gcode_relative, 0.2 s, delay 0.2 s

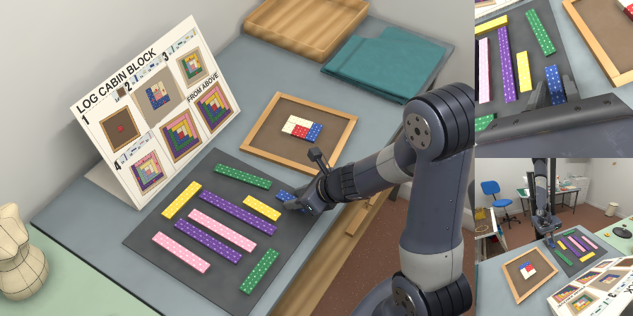R 430 -96 28, 64 4 -77, 7 -100 1, 37. Base. Camera 9 586 1083, 43 -49 -75, -76 -64 -2

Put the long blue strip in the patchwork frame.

G91 G1 X0.0 Y0.0 Z0.0 A0.0 B0.0 C0.0 S0.0
